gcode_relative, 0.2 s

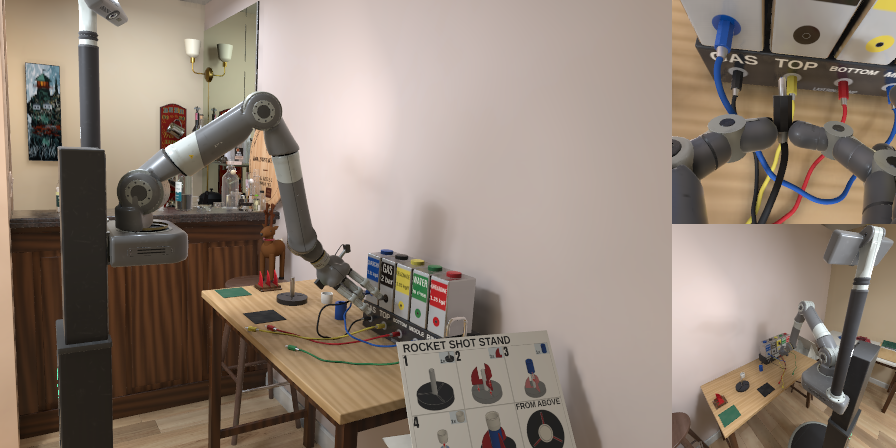R 688 -114 145, 71 -3 -70, 4 -100 8, 8, tips 0 -18 158, 30 94 176, 0 14 160, -30 95 176. Base. Camera -171 -1487 622, 48 86 -15, 87 -48 5

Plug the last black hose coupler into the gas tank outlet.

G91 G1 X33.6 Y-14.9 Z-10.2 A0.0 B3.6 C-2.5 S0.0
M100 (middle) 0.0 0.9 1.0
M100 (ring) 0.0 -1.1 0.1
